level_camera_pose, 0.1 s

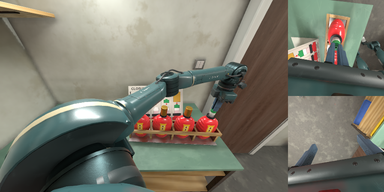R 456 248 -141, 0 100 0, -56 0 83, 110. L 388 335 407, 1 100 1, -13 1 -99, 8. Base. Head 56 32. Camera 592, 0 53 85, 100 0 0
R614562215500600500444500583110 L597584352501600501487501401008 B500500500 E500500

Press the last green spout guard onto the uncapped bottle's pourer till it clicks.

R615562215500600500444500583110 L597585352500600500487500401019
